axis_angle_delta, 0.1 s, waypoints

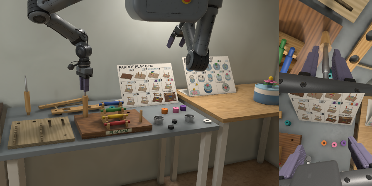R 408 -257 435, 47 17 -87, 34 -94 0, 94. L 367 298 202, 0 1 -100, 93 36 0, 30. Base. Camera -1145 481 615, 91 -30 -28, -31 -95 3

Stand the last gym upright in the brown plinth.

right position: 0.0 0.1 0.0; rotation: 0.08 0.61 -0.79 0.8
left position: -0.8 3.1 -0.1
base: 0.0 0.0 0.0
